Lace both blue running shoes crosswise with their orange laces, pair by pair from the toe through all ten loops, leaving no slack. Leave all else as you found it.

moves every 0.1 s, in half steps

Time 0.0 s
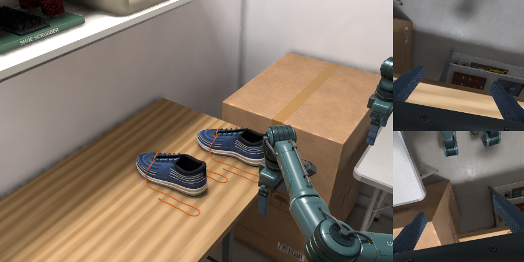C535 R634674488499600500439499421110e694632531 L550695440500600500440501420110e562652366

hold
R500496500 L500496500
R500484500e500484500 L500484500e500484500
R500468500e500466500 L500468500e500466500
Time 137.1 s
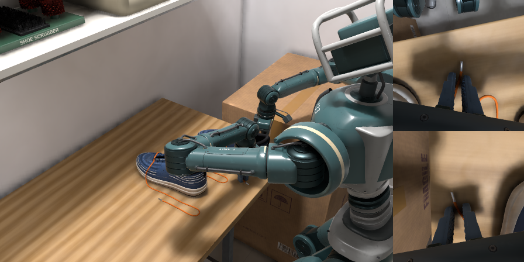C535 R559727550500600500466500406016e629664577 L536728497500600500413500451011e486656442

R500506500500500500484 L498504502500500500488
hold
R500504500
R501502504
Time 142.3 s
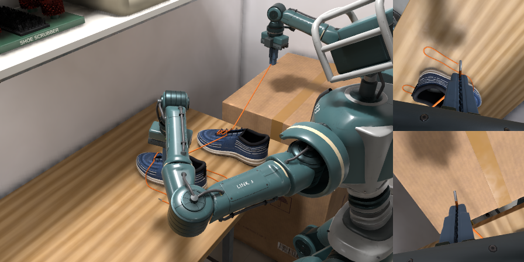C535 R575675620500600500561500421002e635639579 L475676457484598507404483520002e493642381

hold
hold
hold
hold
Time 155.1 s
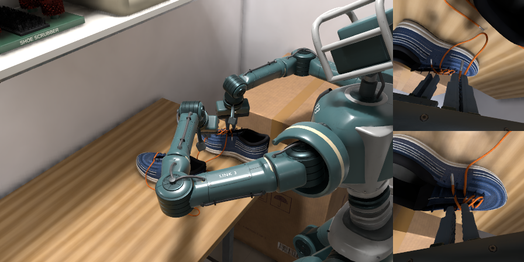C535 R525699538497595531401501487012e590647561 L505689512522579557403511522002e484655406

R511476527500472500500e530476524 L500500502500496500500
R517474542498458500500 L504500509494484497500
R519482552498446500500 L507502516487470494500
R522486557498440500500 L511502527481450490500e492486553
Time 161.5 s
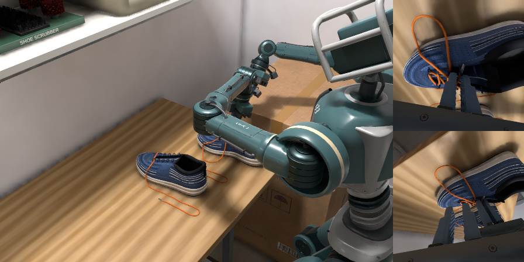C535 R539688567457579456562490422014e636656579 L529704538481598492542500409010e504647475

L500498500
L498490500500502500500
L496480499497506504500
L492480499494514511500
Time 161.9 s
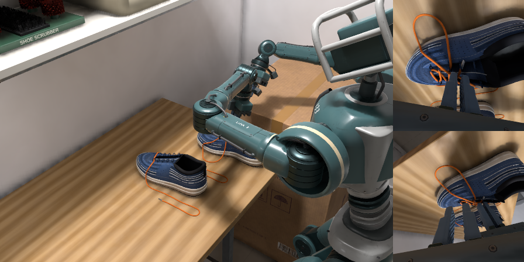C535 R539688567457579456562490422014e636656579 L528701537479597491538500408006e504646475

L488486500493520517505e512476512
L490494500495516513500
hold
hold
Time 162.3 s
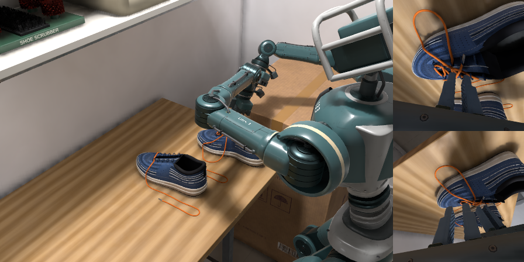C535 R539689567457579456562490422014e636655579 L526700537471595491530500405011e506643476

L500500500
hold
hold
L494504499499510504503
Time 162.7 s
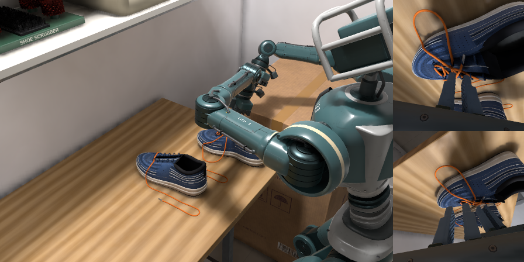C535 R539688567457579456562490422014e636655579 L526700537470595491529500404011e506643476

L490508498499522508500
L490512498498522510496
L492512499499518508500
L496512499
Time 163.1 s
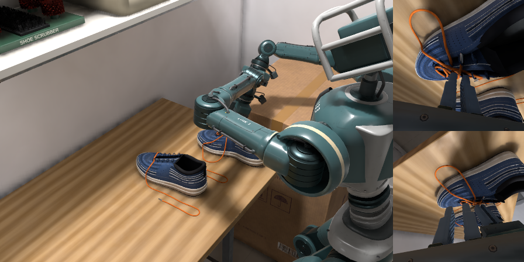C535 R539688567457579456562490422014e636655579 L524702537464593495515500401008e505643476

L500510500500504502500
L500506500
hold
hold
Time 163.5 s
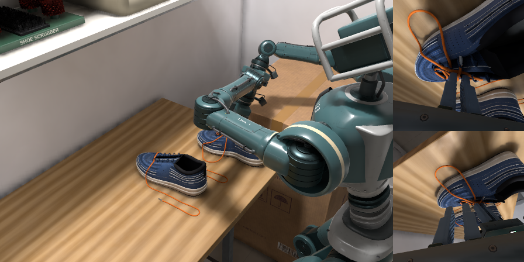C535 R539688567457579456562490422014e636655579 L524703537463593495514500401008e505644476

L500500500500500500495
hold
hold
hold
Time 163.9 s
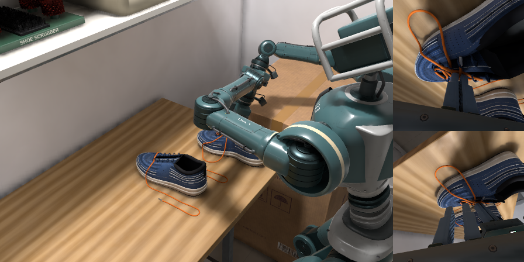C535 R539688567457579456562490422014e636655579 L524703537463593495514500401002e505644476

L500500500500498500500
L502500498500488500500
L502498498500476500500
L503496496500470500500
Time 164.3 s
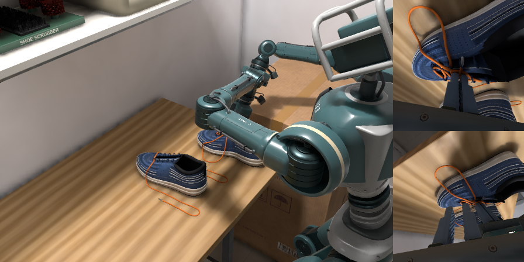C535 R539688567457579456562490422014e636655579 L525703537464593491526500403002e506644477

L503496496500472500500
L510498500501482496500
L515500505501490494500
L517502505503494494500
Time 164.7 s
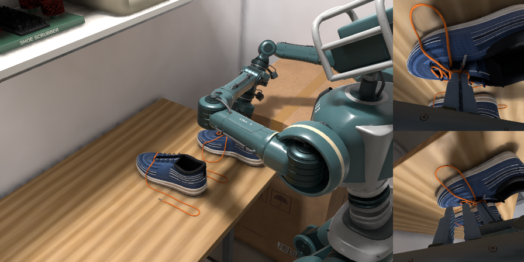C535 R539688567457579456562490422014e636655579 L527703537468594487538500407002e507645478

L515502505503496494500
L510500502
L504500501500500498510
L500500500500500498506
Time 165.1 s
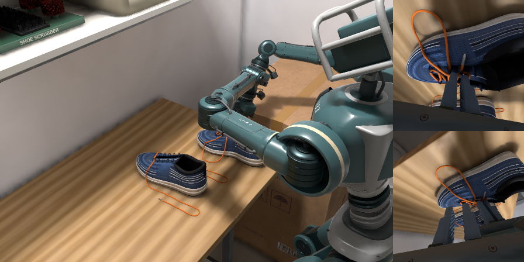C535 R539688567457579456562490422014e636655579 L529703537470595488539500408008e508646479

Le502492500
hold
L500498500
L500492500
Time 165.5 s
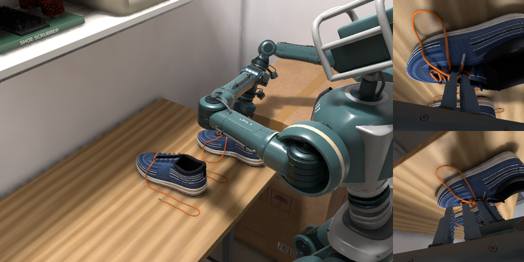C535 R539688567457579456562490422014e636655579 L529702537471595488539500408007e508645478

L498484500500502500500
L492486499500510498500
L486492499500516498504
L488496500500512498500
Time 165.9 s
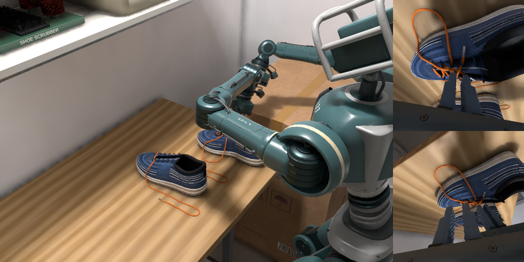C535 R539688567457579456562490422014e636655579 L527700537471595490532500405011e506644477

hold
hold
hold
hold
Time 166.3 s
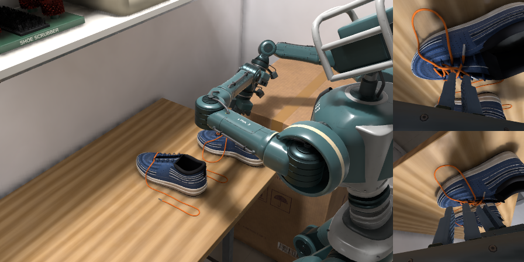C535 R539688567457579456562490422014e636655579 L526700537471595490531500405011e506644476

hold
hold
L498490498504518501540
L496482497508538499540
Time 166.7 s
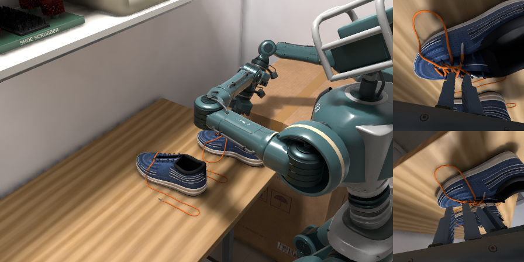C535 R539688567457579456562490422014e636655579 L526699537470595495522502403017e505644476

L493486495511556498540e465482459
L493498495513566498540
L493502495513570498500
L495500493513572498500
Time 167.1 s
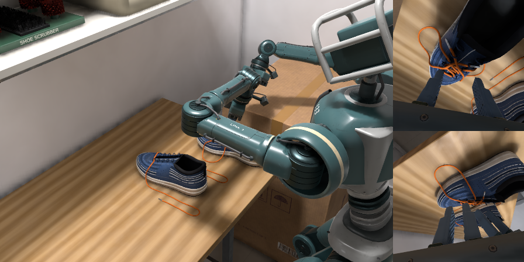C535 R539688567457579456562490422014e636656579 L525698536475595518474511404053e497642466

L496502491513572498500
R500502500500500498540 L495502493515574497500e463510434
R499504494501498496540 L498502491513574496500
R497506485499494492540 L498502489511574494500
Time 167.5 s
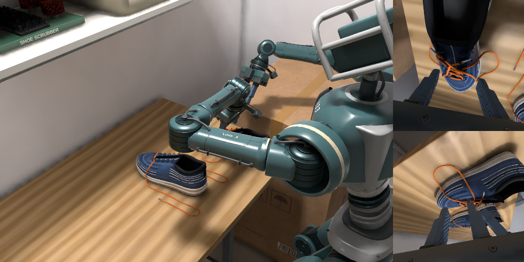C535 R539689566459580456562489423034e635655579 L524698534492593537429521433061e489644451

R496514469497486481532 L501504486508572491500
R492516456497478473500 L501502486504572489500
R491520448498476469500 L501500484505574487500
R491518450498476467500 L501500482505574487500
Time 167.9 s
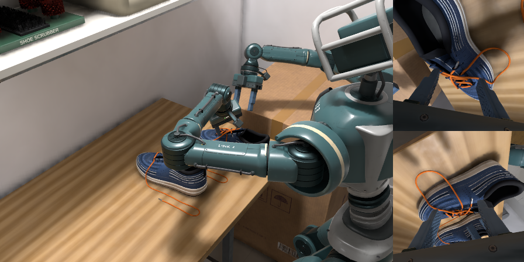C535 R537693557483584449570474433062e623654577 L524698531522590538407531480061e485649440

R493518452498478469500 L502502480505574487500
R492518454497478471500 L502502480503574486500
R494516464498484479500 L500502480503572486500
R495514475499488486500 L501502482504564489500
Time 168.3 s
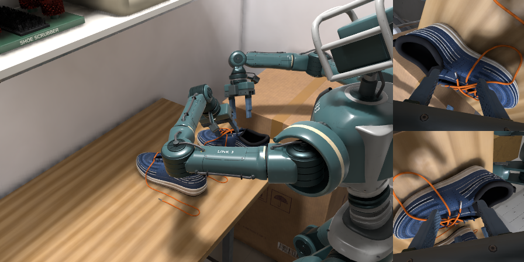C535 R536696548506584447572460444062e608654572 L524698526547585522413540529061e485655439

R497514485 L504510489503544492500
R498514491 L504516499501522496500
L502512502500508500500
L502504500
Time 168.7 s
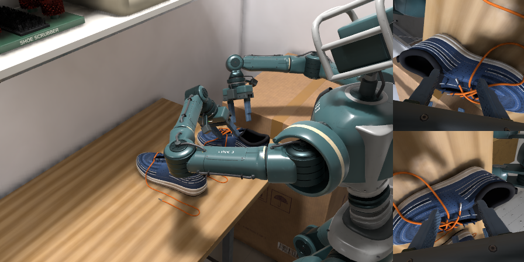C535 R535698546509584447572458445062e605655571 L525700526552584515420542543061e486658443

R498500500
hold
R500500500500500500460 L500500500500500500460
R500504498500500500460 L502504500500500500460
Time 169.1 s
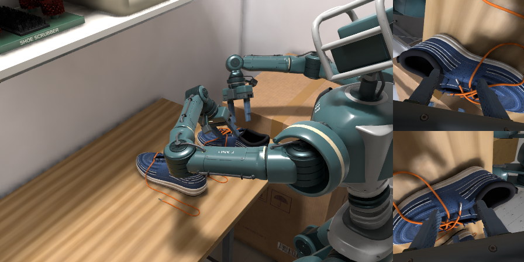C535 R535698546509584447572458445055e605655571 L525700526552584515420542543061e486658442

R501506494500500500460 L502506500500500500460
R501508492500498500466 L504506501
R503508494 L504504501
R503508494500498502500 L504504501502502500500
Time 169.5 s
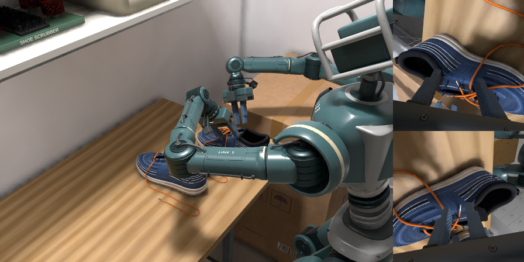C535 R535700545509584447573458446019e605656571 L526701526552584515420542543052e486658443

R503508494 L504506501502502500460
R501510492 L504506501500500500465
R501512492 L504506501500500500500
R502514490 L504508501
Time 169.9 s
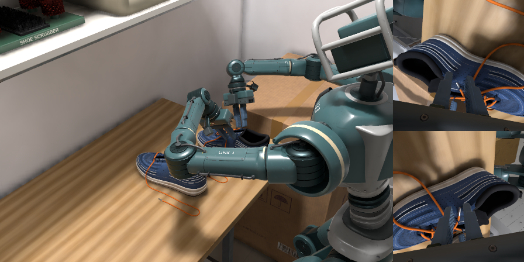C535 R536702543508584447573459446017e606658571 L527703526552584516420541544016e487659443

R502514490 L504508501
R501510492
R501506496500502500493 L500500500500498500497
R501506496501510494500 L500500502494490497500
